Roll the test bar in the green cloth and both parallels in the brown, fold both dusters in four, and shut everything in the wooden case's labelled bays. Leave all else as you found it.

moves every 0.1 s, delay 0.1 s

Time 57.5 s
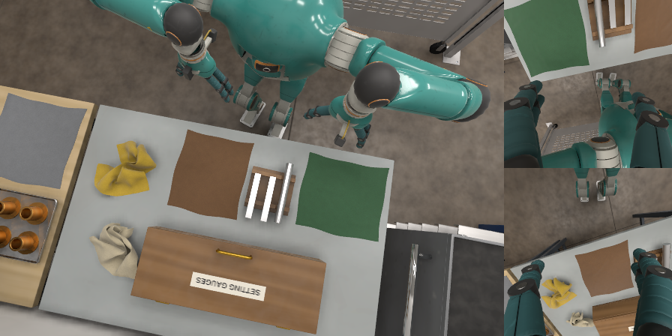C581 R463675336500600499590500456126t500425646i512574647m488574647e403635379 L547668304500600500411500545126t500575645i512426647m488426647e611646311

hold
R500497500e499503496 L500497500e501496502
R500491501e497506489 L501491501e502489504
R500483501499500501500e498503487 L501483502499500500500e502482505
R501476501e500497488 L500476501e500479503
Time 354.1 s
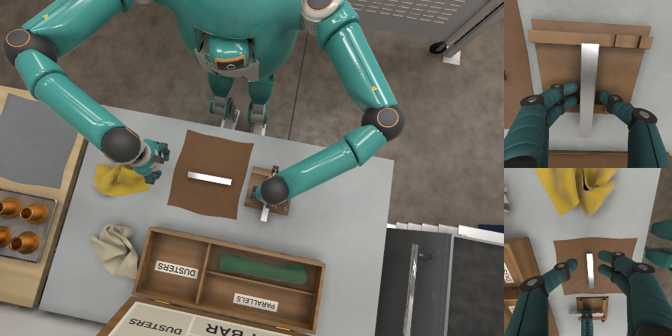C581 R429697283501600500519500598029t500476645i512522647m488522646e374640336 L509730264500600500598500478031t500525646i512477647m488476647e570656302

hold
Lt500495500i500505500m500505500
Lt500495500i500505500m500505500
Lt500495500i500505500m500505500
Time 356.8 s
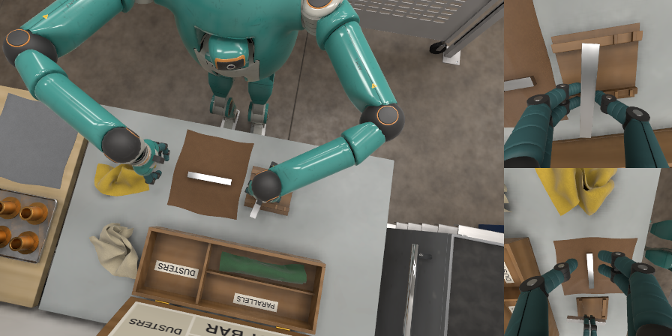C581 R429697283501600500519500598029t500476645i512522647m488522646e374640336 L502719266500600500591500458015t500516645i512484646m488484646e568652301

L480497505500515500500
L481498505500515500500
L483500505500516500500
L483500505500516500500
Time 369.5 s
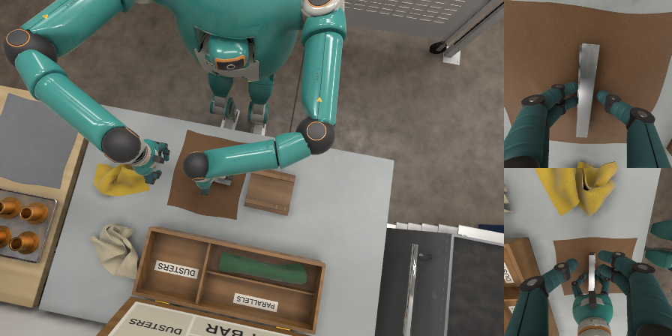C581 R429697283501600500519500598029t500476645i512522647m488522646e374640336 L460731279500600500480500402027t500522645i512478647m488478646e532661296

hold
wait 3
Lm500501501
hold
hold
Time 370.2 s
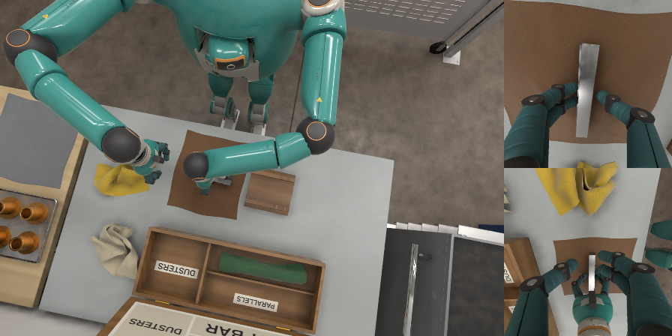C581 R429697283501600500519500598029t500476645i512522647m488522646e374640336 L460731279500600500480500402027t500522645i512478647m488478646e532661296

hold
hold
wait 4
R499503498 L501495501t500501500m500500499
R499508495 L501488501m500499500
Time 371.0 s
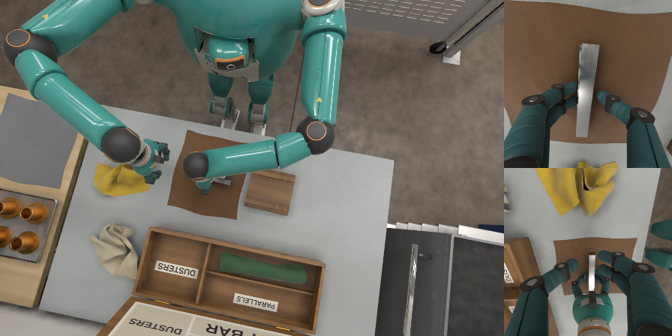C581 R429697284501600500519500598029t500476645i512522647m488522646e374640336 L460731279500600500480500402027t500522645i512478647m488478647e532661296

R501514488500501500500 L502483498t500501500m500499500
R503518482499502501500 L503482495t500501500
R506520480 L505487491
R508520480 L507493486
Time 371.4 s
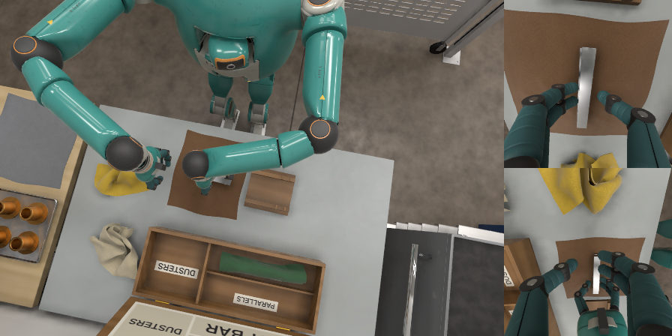C581 R429702279500600500521500598029t500476645i512522647m488522646e377643333 L461724278500600500480500402028t500523645i512478647m488478647e533658296

R508520480 L510497479
R509520480 L512498474499501500500i500499500
R510521481 L513499472
R510521483 L512500472
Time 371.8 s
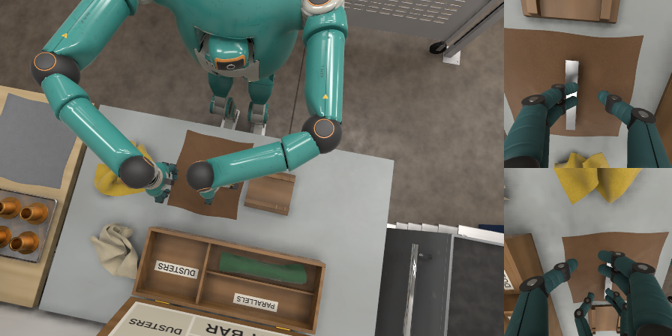C581 R432711270500600500521500598029t500476645i512522647m488522646e384648328 L465722270500600500479500402028t500523645i512478647m488478647e535657296

R509522486 L510501475
R508524487 L508503478
R506523490e513510495 L506508483
R504519493 L505511487
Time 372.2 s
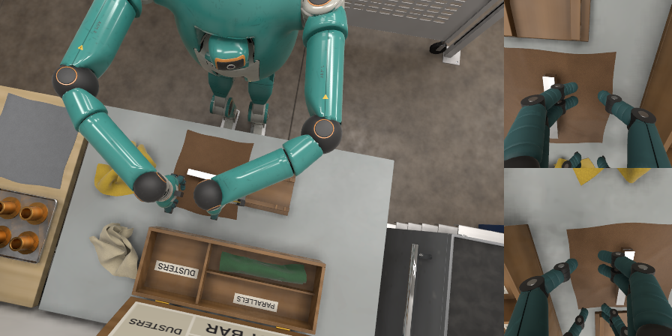C581 R436720264500600500521500598029t500476645i512522647m488522646e392655324 L470723259500600500479500402029t500523645i512477647m488478647e534657296

R502514495 L504510491
R501511497 L502508494
hold
L500501499
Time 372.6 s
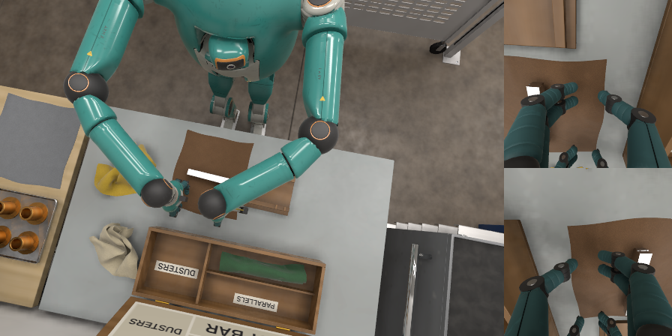C581 R437727261500600499521501598029t500476645i512522647m488522646e395658323 L471727255500600500479500402029t500523645i512477647m488478647e533660296

hold
hold
R500502500 L500502500
R500504500 L500503500
R501506500 L500505501
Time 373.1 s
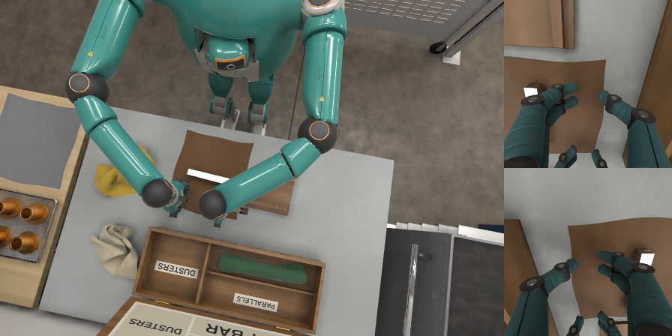C581 R437728261500600499521501598029t500476645i512522647m488522646e395658323 L471727254500600499479499402029t500523645i512477647m488478647e533660296

R501507500 L500506501
R500508501500501500500 L500508501
R500508501 L500508501
R500507500 L500507501
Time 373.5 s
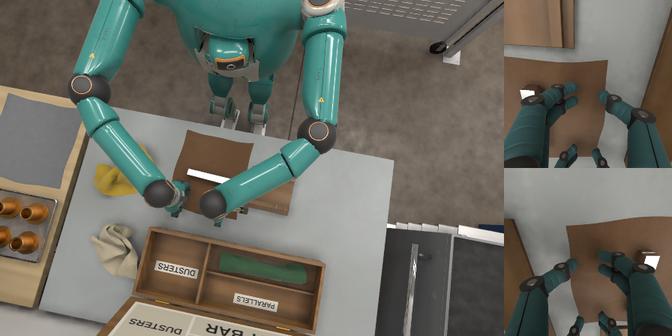C581 R437730261500600499521501598029t500476645i512522647m488522646e396660323 L471730255500600499479499402029t500523645i512477647m488478647e533661296

R501506499 L500505501
R500504500 L500504500
R500502500 L500502500
R500501500
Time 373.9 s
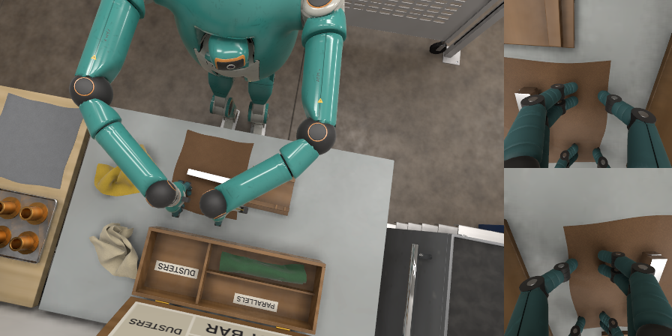C581 R438733261500600499522501598029t500476645i512522647m488522646e396661323 L471732255500600499479499402029t500523645i512477647m488478647e533663296

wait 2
R500501500 L500501500
R500502500 L500502500
L500504500
R500503500
L500504500
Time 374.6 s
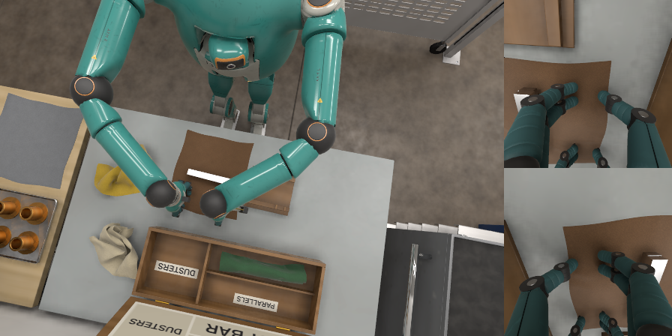C581 R438733261500600499522501598029t500476645i512522646m488522646e396662323 L471733255500600499479499402028t500523645i512477646m488478646e533663296

hold
R500504500
L500504499499500500500m500498501
R500503500i500501501
Rm500501501
hold
Ri500502501 Lm500498501
hold
Rt500505500i500496500m500496500 L500503500t500495500i500504501m500504501
R500503501m500495500 L500503501
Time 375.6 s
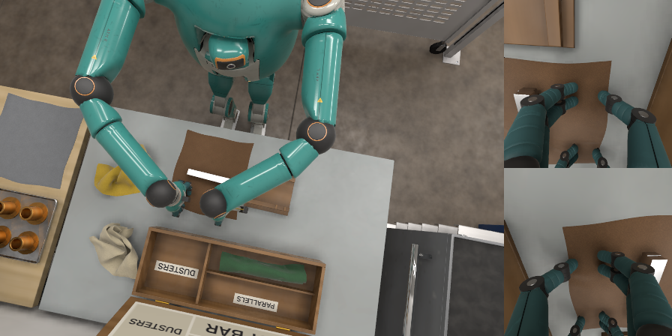C581 R438733261500600499522501598028t500476645i512522646m488522646e396662323 L471733255500600499479499402028t500523645i512478646m488478646e533663296

R500503502i500496500 L501503502t500495500i500504500m500504500
R500502503t500504500i500496500m500495500 L501503502t500495500i500505500m500505500
Rt500504500i500496500m500496500 L501503502t500495500i500505500m500505500
R500503502t500504500i500496500m500496500 L501503502t500495500
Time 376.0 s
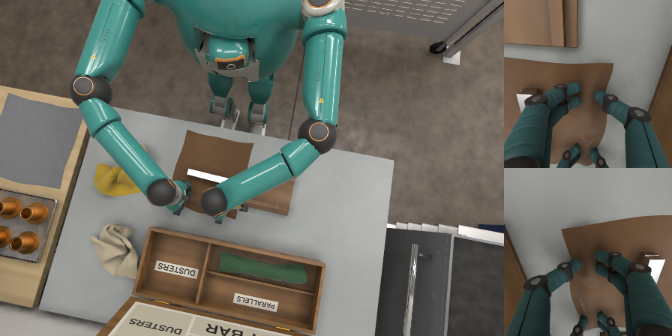C581 R438733262500600499522501598019t500482645i512517646m488517646e396662323 L471733256500600499479499402018t500517645i512482646m488483646e534663296

R500503503t500504500i500496500m500495500 L501503502t500495500i500504500m500504500
R500503503t500504500i500496500 L501503503t500495500i500504500m500504500
R500503503t500504500i500496500m500496500 L501503503t500495500i500504500m500504500
R500503503t500504500i500496500m500496500 L501504503t500496500i500504500m500504500
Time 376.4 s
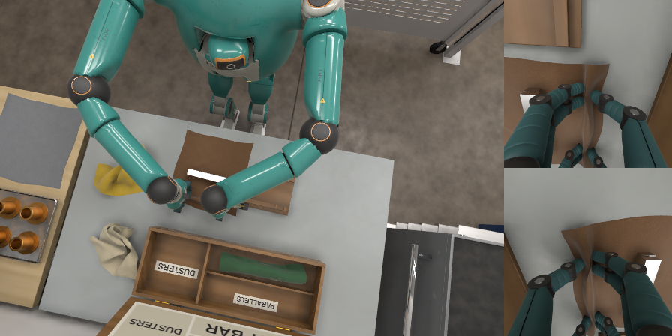C581 R438733263500600499522501598009t500487645i512513646m488512646e395661324 L472733257500600498479498402007t500511645i512487646m488488646e535663296

R500504503t500504501i500496501m500496501 Lt500496500i500504500m500504500
Rt500503501i500496501m500496501 L501504502t500496500i500504500m500504500
R499504501t500504500i500496500m500496500 Lt500496500i500504500m500504500
R499504501t500505500i500495500m500495500 Lt500496500i500504500m500504500
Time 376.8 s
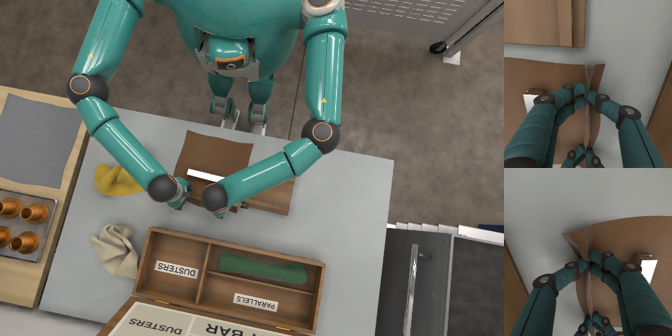C581 R438733264500600499522501598000t500491645i512508646m488508647e394661324 L472733258500600498479498402000t500506645i512491646m488492646e536663296

Rt500506500i500494500m500494500 L500505500501500500500t500501500i500505500m500505500
Rt500501500 Li500505500
Rt500507497i500494498m500494498 L501505500i500506500m500501500
Rt500519491i500486493m500486493 Lt500495498i500504498m500504498
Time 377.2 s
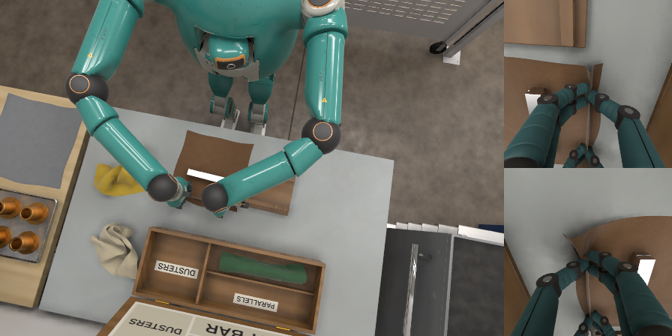C581 R439733265500600499522501598000t500492647i512506648m488505648e394661324 L472732259499600499479499402000t500507646i512495647m488494647e536663296

Rt500528484i500480489m500480489 Lt500484493i500510495m500511495
Rt500529482i500478488m500478487 Lt500476486i500517490m500518490
Lt500474484i500520489m500521489
Lm500520489
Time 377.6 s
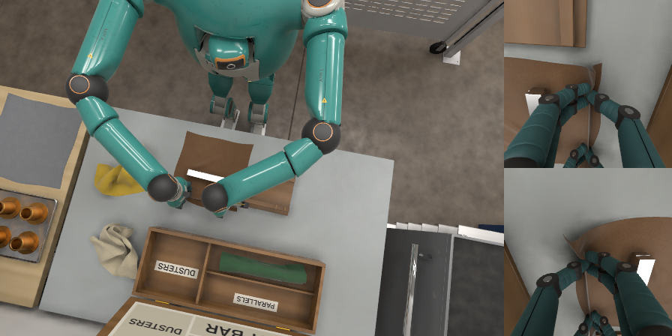C581 R439733265500600499522501598000t500494646i512504647m488504647e394661324 L472733258499600499479498402000t500506645i512496646m488495646e536663296

Rm500478488
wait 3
R498502500 L501501500
R498499501 L501498501
R499494503500500500500 L502493502499500500500
R499489505498500500500 L502488504498500500500
R499487507497500501500 L502487506497500500500
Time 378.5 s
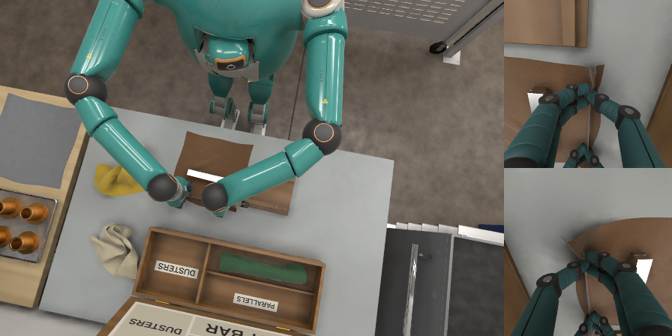C581 R439732265500600499521501598000t500494646i512504647m488504647e393661324 L472731259499600498479498402000t500506645i512496646m488495646e537662296

R499488509497500501500 L502488507497500500500
R501489509497500501500 L502490507497500501500
R500490510496500501500 L503491508497500501500
R501491511496500501500 L503492510496500501500
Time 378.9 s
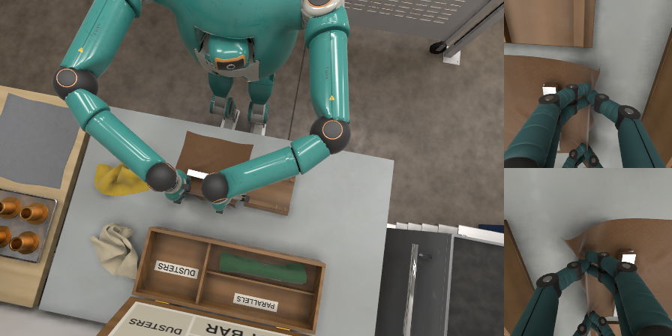C581 R439727268499600494521506598000t500494646i512504647m488504647e388657326 L472726262499600493479493403000t500506645i512496646m488495646e541658296

R501492513496500501500 L503492511496500500500
R501494513496501501500 L503494512496500500500
R501496513496501501500 L503496513495500501500
R501498514495500502500 L504498513495500501500
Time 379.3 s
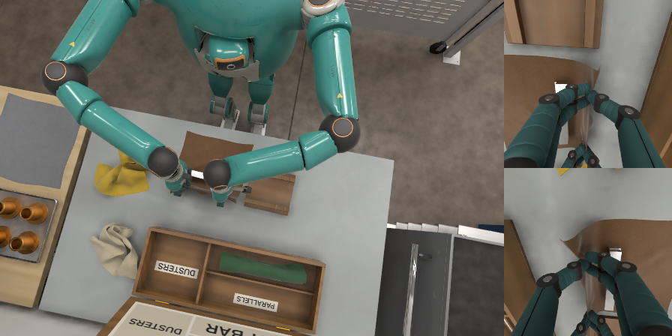C581 R440723273498599487521513597000t500494646i512504647m488504647e384654328 L473722266498599487479487403000t500506645i512496646m488495646e545655296

R502498515494500502500 L504499514495500501500
R502499515494500501500e492493505 L503499514494500501500
R501500515494500501500 L503500515494500501500
R501502514494500502500 L504502514494500501500
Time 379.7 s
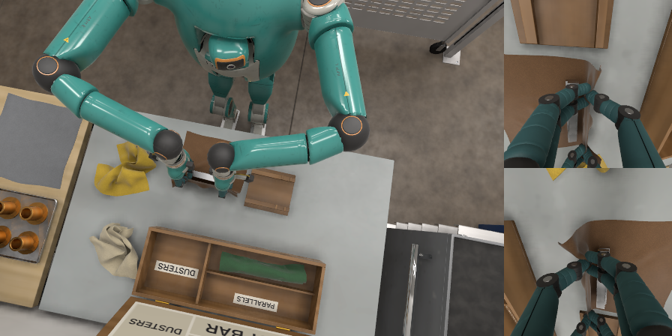C581 R441722279496598479521522595000t500494646i512504647m488504647e380652330 L474721272496598479479478405000t500506645i512496646m488495646e550654296

R501505514495501501500 L504505513494500501500
R501506512495501501500 L503506510495499501500
R501507510496500501500 L502506508496499501500
R500506507497500501500 L502505506497500501500
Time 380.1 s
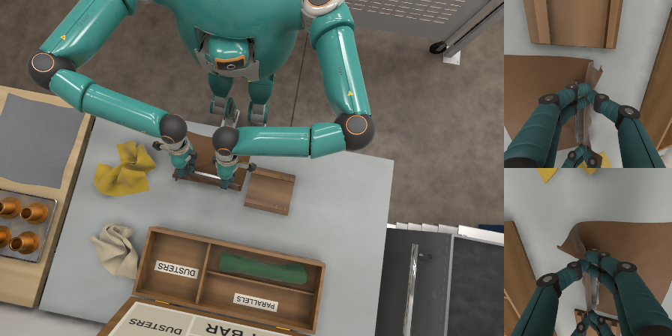C581 R442723285494595470520530593000t500494646i512504647m488504647e378651331 L475722277494595470480469407000t500506645i512496646m488495646e552654297

R500504505498500501500 L502504505
L501503502499500500500
R499502501
hold
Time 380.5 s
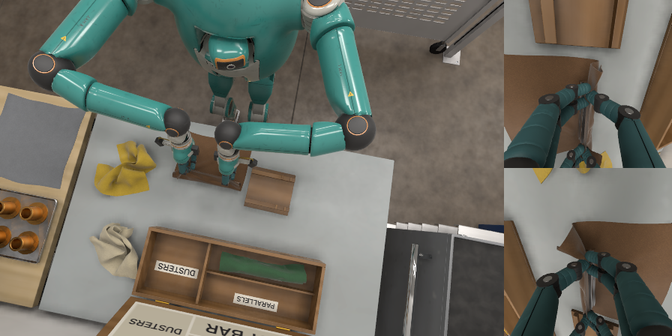C581 R443724287494594467520534592000t500494646i512504647m488504647e378652332 L476724279493594467480466408000t500506645i512496646m488495646e553655297

L501501500
hold
hold
hold
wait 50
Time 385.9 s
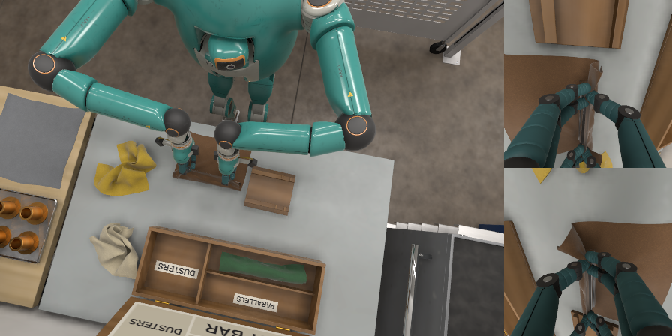C581 R443725287494594467520534592000t500494646i512504647m488504647e378652332 L476724279493594467480466408000t500506645i512496646m488495646e553655297

hold
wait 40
R499500502499501500500 L501500502499500500500
R499501504498501500500 L502501504
R500502505497500501500 L502502506498500500500
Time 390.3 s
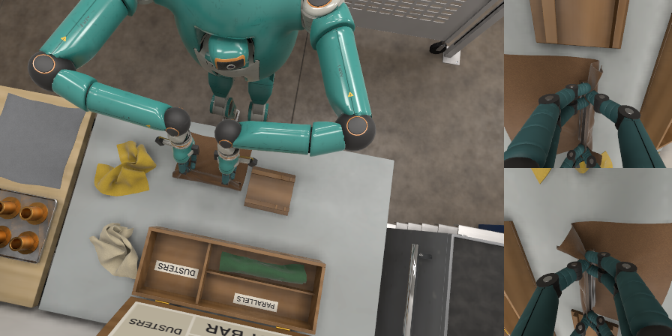C581 R443725287494594467520534592000t500494646i512504647m488504647e378652332 L476724279493594466480465408000t500506645i512496646m488495646e553655297

R500503506497500501500 L502503507497500500500
R500504507496501501500 L502504507496500501500e501499500
R500504506496501501500 L502504507496500501500
R500505506496500501500 L502504506496500500500
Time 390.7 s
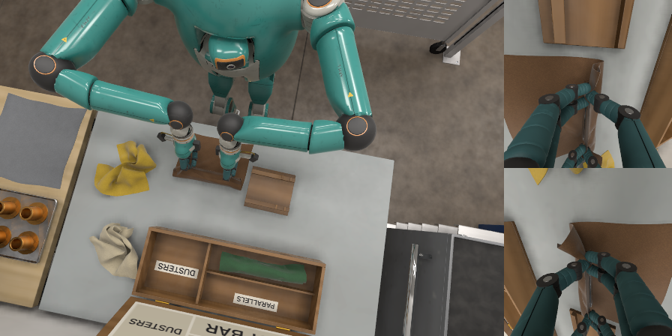C581 R443726290492592461520540590000t500494646i512504647m488504647e377653332 L476725282492592461480460410000t500506645i512496646m488495646e553656297

R500506505496500501500 L502505506496500500500
R500507505496501501500 L502506505495500501500
R500507505495501501500 L502507505495500501500
R499507504496500501500 L501507504496500501500
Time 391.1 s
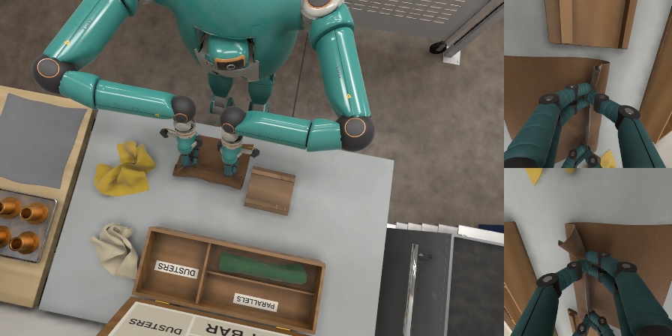C581 R444728292491589455520545587000t500494646i512504647m488504647e378655332 L477727284491589455481454413000t500506645i512496646m488495646e553657297

R499507503497500501500 L501506503497500500500
R499505502498500501500 L501505502498500500500
R499504501498500501500 L501504501
R499503501 L501502500499500500500
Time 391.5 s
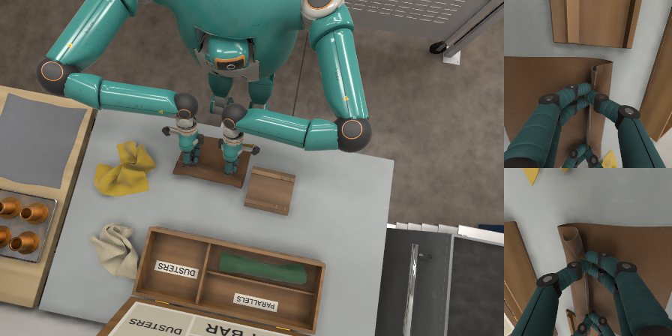C581 R444730292491587452519549585000t500494646i512504647m488504647e378658331 L477729285490587452481451415000t500506645i512496646m488495646e553660297

hold
hold
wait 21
R499500501503500500500t500527483i500480489m500479488 L501500500502499499500i500519490
R499499501505500500500t500517489i500489493m500488492 L501499500504499499500t500485491i500510494m500510494
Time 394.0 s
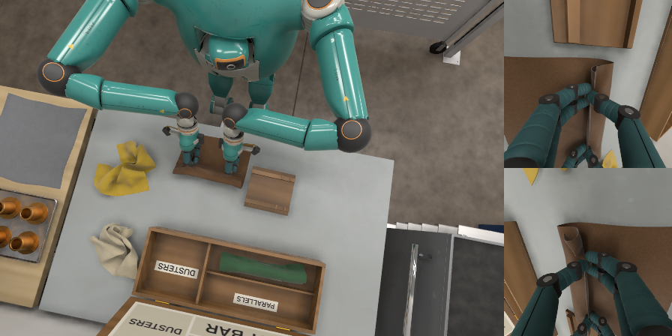C581 R444731293491586451519550584000t500494646i512504647m488504647e378658331 L477730286490587451481450416000t500506645i512496646m488495646e553660297

R499499501506501499500t500496497i500507499m500506498 L501499500506499499500t500505498i500492499m500493499
R499500501507501499500t500482500i500519500m500519500 L502499501507499498500t500519500i500481500m500481500
R499500502508500499500t500479501i500522501m500521501 L502500502508500498500t500522501i500478501m500480501
R501500502509500498500i500516501 L500500502509500499500i500484501
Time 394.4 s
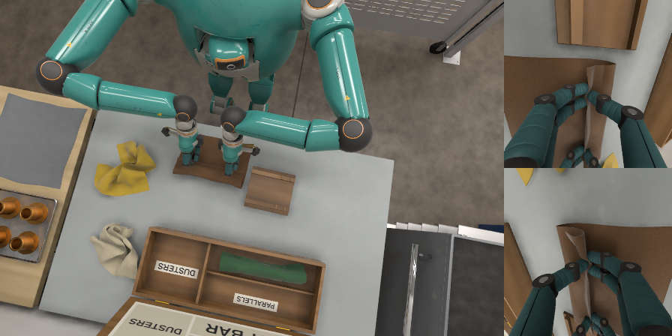C581 R444731293491590458520543588003t500489644i512510645m488510646e378657331 L478729286493590458481457412004t500511644i512490645m488489645e553659297

R501500502510500498500t500493500m500507500 L500500503510500498500t500506500i500493500m500493500
R501500503511500498500i500502500 L500500503511500498500t500501500m500498500
R501500504511500498500 L500501504511500498500
R501500504511500498500 L501501504511500498500
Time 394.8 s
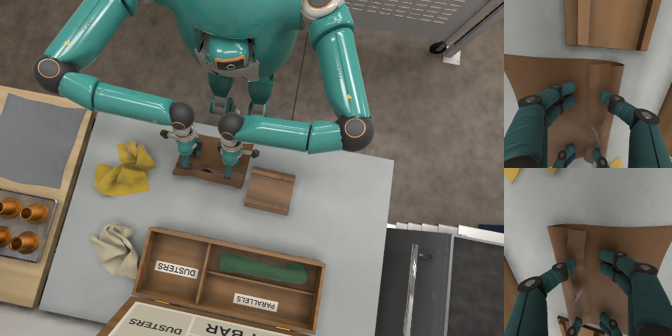C581 R444731295494596472521529593035t500474645i512525647m488525647e378656332 L478730288495596472480471406035t500527645i512475646m488475646e553658297

R501500504511500498500 L501501504510500498500
R501501504510500498500 L501501504510500498500
R501502504509500498500e502499499 L501502505509500498500e497498500
R501501504509500498500 L501501505509500498500
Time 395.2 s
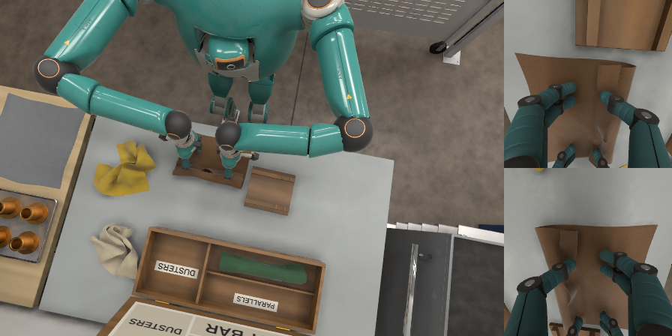C581 R445731297497599486522515596035t500473645i512525647m488525647e378656331 L478730290497599485479485403035t500526645i512475646m488475646e553659297

R501501504508500499500 L501501504508500498500
R501503505507500499500 L501503505507500499500
R501502505506500499500 L501503505505500499500
R501501505504500499500 L501502505504500499500
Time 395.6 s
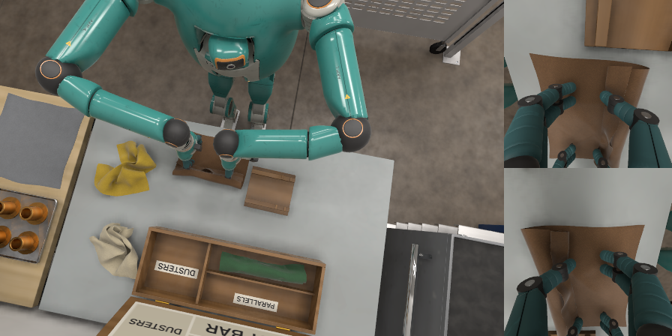C581 R445732299499600499522501598035t500473645i512525647m488525647e379656331 L479731292500600499479499402035t500526645i512475646m488475646e552659297

R501501507502500499500 L501501507503500499500
R501500508 L502500509
R502500508501500500500 L502500510501500500500
R502500509502500500500 L502500509
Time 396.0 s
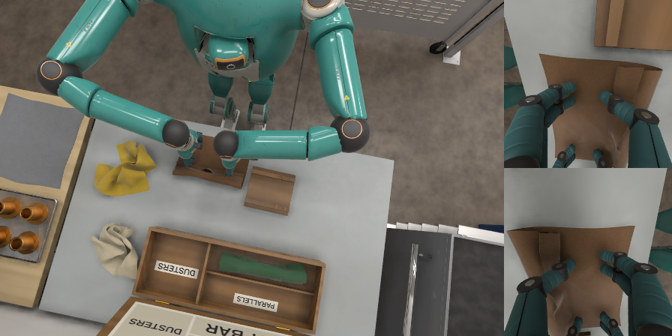C581 R446732302501600503522497598035t500473645i512525647m488525647e379657331 L480731296502600503479503402035t500526645i512475646m488475646e552659297

R502500509 L502500509502500500500
R501499509501500500500 L502499509
R501498510 L502497510
R502495511 L502495511
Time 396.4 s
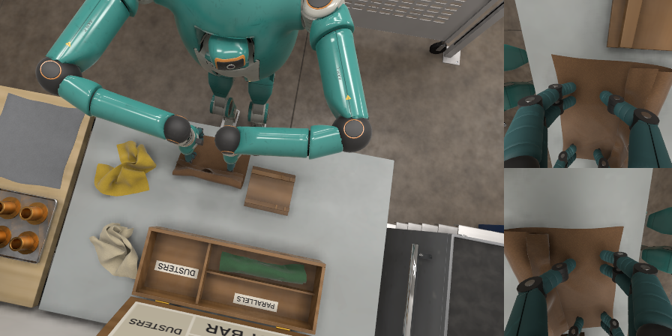C581 R447732306501600505522495597035t500473645i512525647m488525647e378657331 L480731299501600505479505402035t500526645i512475646m488475646e553660297

R502491513498500500500 L502492513498500500500
R502489512497500501500 L502490513497500501500
R501491504496500501500 L501492505496500501500
R499494495497500501500 L499496496497500500500
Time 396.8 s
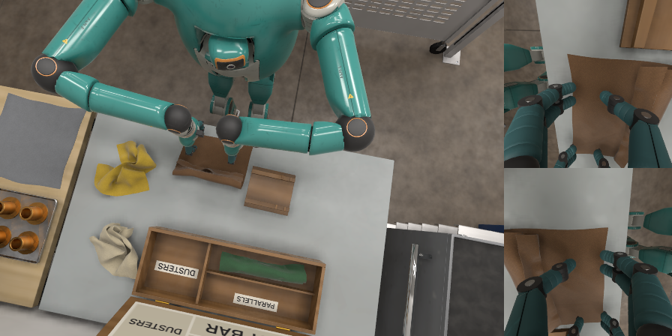C581 R447729311500600503522497598035t500473645i512525647m488525647e377655332 L481729304501600503479503402035t500526645i512475646m488475646e554658297

L499499495498500500500
R499499497
hold
hold
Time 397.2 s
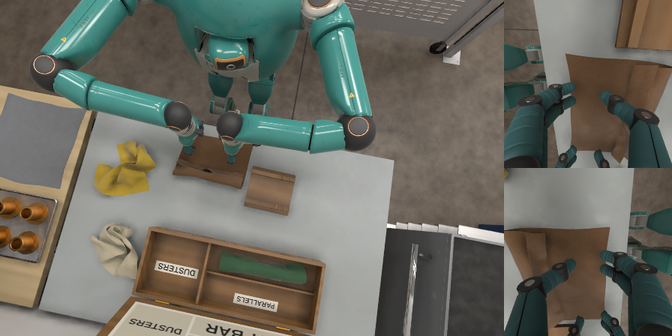C581 R447727310499600500522500598035t500473645i512525647m488525647e377654332 L481727303500600499479499402035t500526645i512475646m488475646e554657297

hold
hold
R500503500499499499500t500502500i500498500m500498500 L500503500t500499500i500501500m500501500
R500506500t500508498i500494499m500494499 L500505499t500492498i500506499m500507499
R499507501t500503500i500498500m500498500 L501506499t500498500i500501500m500502500
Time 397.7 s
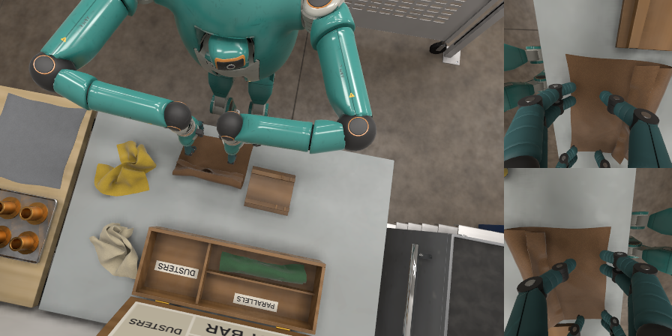C581 R447727309500600499521501598034t500474645i512525647m488525647e377654332 L481727303500600499479499402034t500526645i512475646m488475646e554657297

R499506501t500509497i500493498m500493498 L501505499t500491497i500507498m500507498
R500506500t500498501i500501500m500501500 L501505499t500502501i500499500m500499500
R500506500499499500500 L500505499t500497500i500503500m500504500
R500504500i500503501m500503501 L500503499t500504502i500498501m500497501
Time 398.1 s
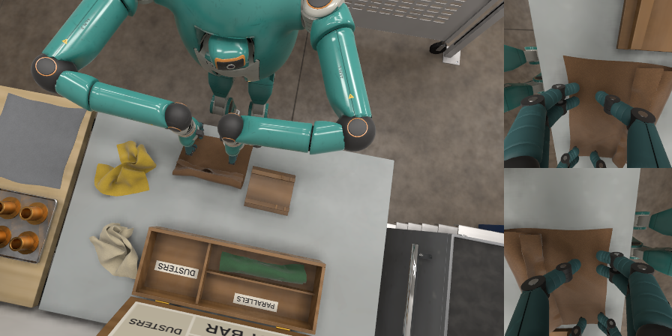C581 R447731310500600499521501598024t500480644i512520646m488520646e377656332 L482730303500600499479499402024t500520644i512479645m488480646e554658297

Lm500498501
R500500500 Li500498501
hold
R500501500 L500501500501499501500
R500504500501500500500 L500504500
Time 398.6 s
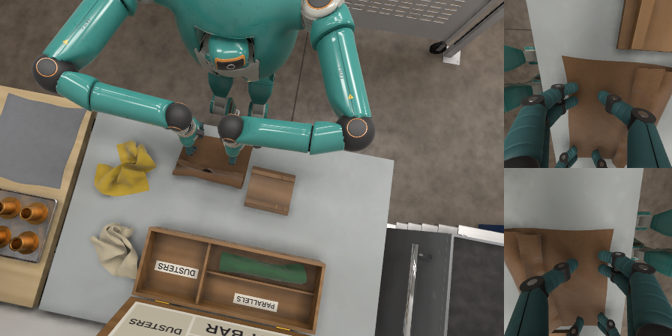C581 R447731310500600498520502598029t500477645i512523646m488522646e377657332 L482731303500600499479499402028t500523645i512478647m488478647e554659297

R500507500 L501507500
R500505500
R500502500 L500502500
hold
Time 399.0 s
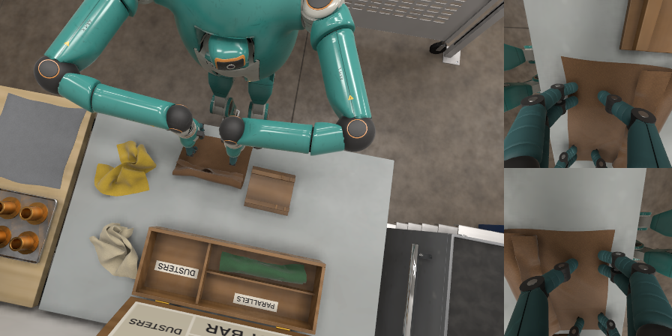C581 R447733310500600499520501598029t500477645i512523646m488522646e377658332 L482733303500600500480500402028t500523645i512477647m488478647e555660298

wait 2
R500501500 L500501500
R500502500 L500502500
R500502500 L500503500
R500502500 L500504500
